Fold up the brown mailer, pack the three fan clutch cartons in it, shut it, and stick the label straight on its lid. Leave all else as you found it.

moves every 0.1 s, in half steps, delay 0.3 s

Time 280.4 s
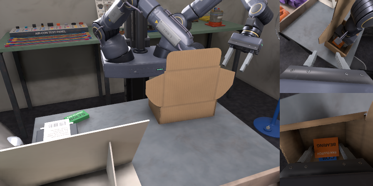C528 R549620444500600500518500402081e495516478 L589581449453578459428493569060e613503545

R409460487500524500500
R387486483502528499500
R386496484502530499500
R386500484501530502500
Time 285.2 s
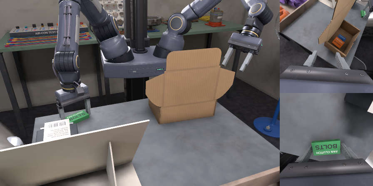C528 R438624427500600500425500433091e437504477 L588581449453578459428493569060e613503545

R499498503
R499498503500500500497
hold
hold
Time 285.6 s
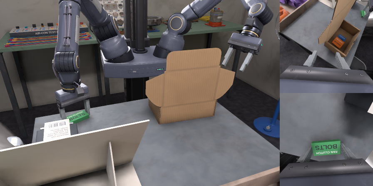C528 R438624427500600500425500433085e437504476 L588581449453578459428493569060e613503545

hold
R498456501
R501410502500498500500
R507384501
R520394507500492500500
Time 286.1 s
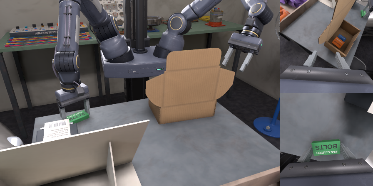C528 R438624427500600500425500433083e437504477 L588581449453578459428493569060e613503545

R551422508500480500500
R582452512500470500500
R603478514500464500500
R608492517500462500500
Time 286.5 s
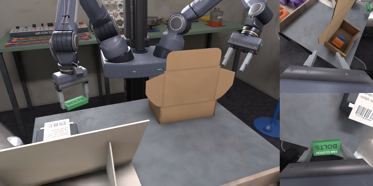C528 R440604427500600500427500432083e437495487 L588581449453578459428493569060e613503545

R608498517500460500500e542498492
R608498517500460500500
R611498518500460500500
R608496517500460500500
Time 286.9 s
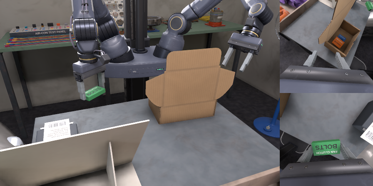C528 R459598430500600499446499416083e442491490 L589581449453578459428493569060e613503545

R610496516501460497500
R607496515501460497500
R607498515500460500500
R608498517500460500500
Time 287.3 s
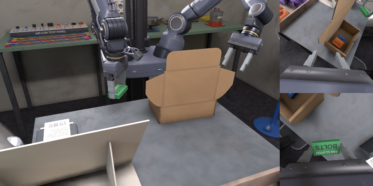C528 R482598433499600500472499404083e451492488 L589581449453578459428493569060e613503545

R608498517499462498500
R606504516499462498500
R587534512500468500500
R562566509500476500500
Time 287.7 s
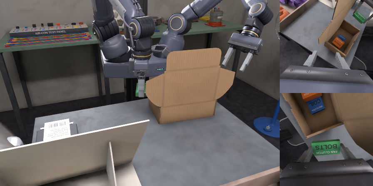C528 R502598435500600500497500400083e461495484 L589581449453578459428493569060e613503545

R531592507499488498500
R510596503
R496586501
R496560500500500500511
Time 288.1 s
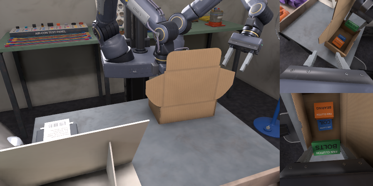C528 R522602438500600500521500402083e473502479 L589581449453578459428493569060e613503545

R498530501
R498510501
hold
hold
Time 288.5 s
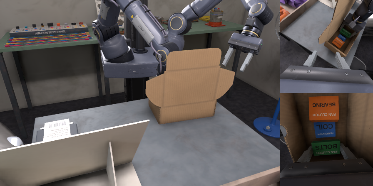C528 R524622438500600500525500403083e478510474 L589581449453578459428493569060e613503545

hold
hold
hold
hold
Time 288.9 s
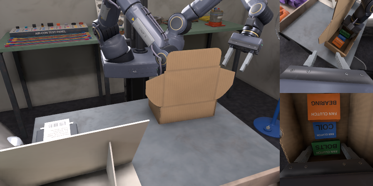C528 R524623438500600500525500403094e479511473 L589581449453578459428493569060e613503545

hold
R496498501
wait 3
R498454501
R496410501
R492384501499500498500
R480392499501500497466
R457404489500500496500
